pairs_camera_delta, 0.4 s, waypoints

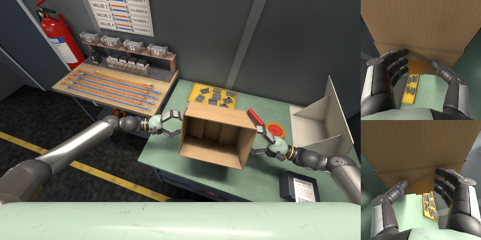R 301 79 637, -88 -34 34, 18 -89 -42, 58, tips 0 -38 145, 23 39 146, 0 37 146, -23 38 147. L 1 22 674, 100 0 9, -4 92 39, 51, tips 0 33 144, 23 -34 145, 0 -36 146, -23 -35 146. Base. Head 0 55. Camera 749, 0 -57 -82

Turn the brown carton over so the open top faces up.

R: position x=-6 y=-1 z=+3 rotation rx=-25.8 ry=+4.0 rz=+8.9 grip=-3 thumb thumb_x=+0 thumb_y=+3 thumb_z=+0 index index_x=+0 index_y=-1 index_z=+1 middle middle_x=+0 middle_y=+0 middle_z=+0 ring ring_x=+0 ring_y=+0 ring_z=+0 | L: position x=+8 y=+1 z=+1 rotation rx=-24.1 ry=-13.1 rz=-0.7 grip=+6 thumb thumb_x=+0 thumb_y=+5 thumb_z=+1 index index_x=+0 index_y=-3 index_z=+2 middle middle_x=+0 middle_y=-1 middle_z=+0 ring ring_x=+0 ring_y=-1 ring_z=+0 | base forward=+0 left=+0 turn_left=+0.0
